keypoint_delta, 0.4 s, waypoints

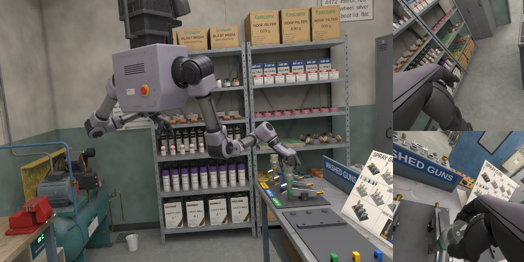R 418 419 1508, 1 100 0, 87 -1 -49, 37, tips 13 18 124, 23 70 125, 5 71 124, -12 43 55, -28 40 51. L -211 260 1903, 0 100 0, -64 0 -77, 96, tips 15 12 123, 26 -105 124, 5 -106 125, -16 -106 122, -40 -102 103. Base. Camera 583, -1 13 99, 100 8 0

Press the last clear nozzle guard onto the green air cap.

R499501499495499504503500499t500498500i500501500m500502500r500500500l500500500 L500500500 B500500500
